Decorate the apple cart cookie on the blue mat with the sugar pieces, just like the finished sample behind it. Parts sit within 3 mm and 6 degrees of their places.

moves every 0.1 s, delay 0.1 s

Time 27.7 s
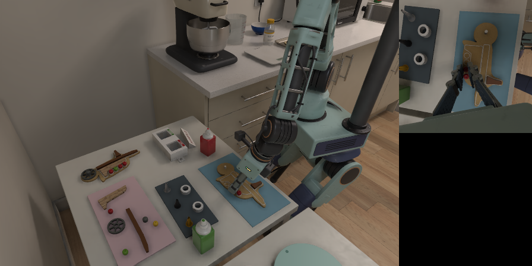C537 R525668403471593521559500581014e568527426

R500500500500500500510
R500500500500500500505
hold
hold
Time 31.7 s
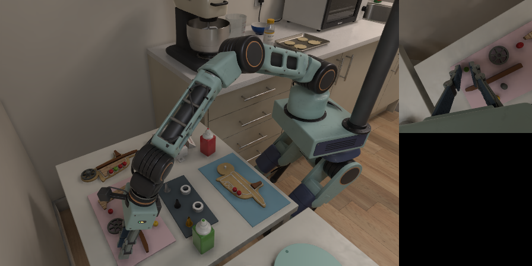C537 R447668351464593488469500595023e524568421

hold
hold
R500500500500500500487
hold
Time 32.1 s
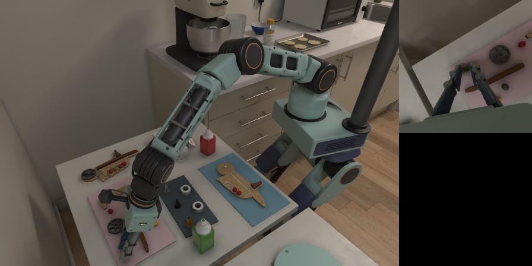C537 R447670351464593488469500595023e524569421

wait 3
R500500500500500500495
hold
hold
R500491500
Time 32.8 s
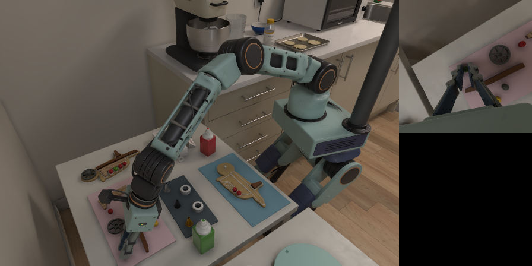C537 R447670351465593488469500595014e524569421

R502482501
R512475509500502500500
R522473518501505499500
R534474527501510499500
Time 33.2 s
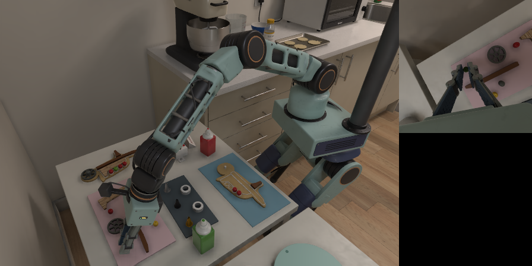C537 R449663352464593488470500595014e526563423

R542482532501515499500
R546488536501519500500e538457504
R547491536501521500500
R548494536501522499500
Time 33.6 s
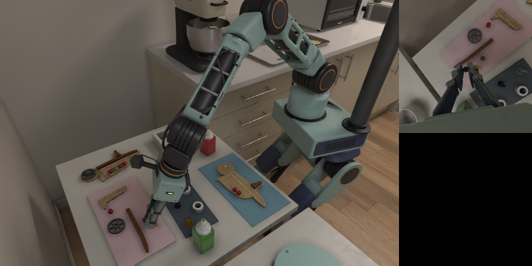C537 R466655365462593496489500599014e539543427

R547496536501521499500
R547498537501521499500
R547500537501522499500
R548502537501522499500
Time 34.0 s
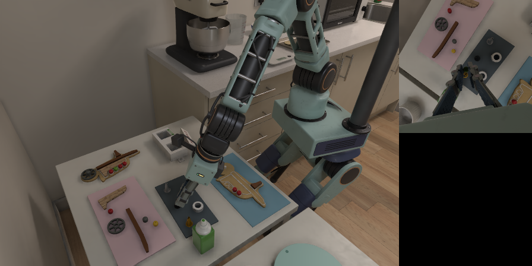C537 R487652380463593507520500598014e554531429

R547504536501521499500
R547507537501521500500
R545510535500519499500
R539516530500514499500
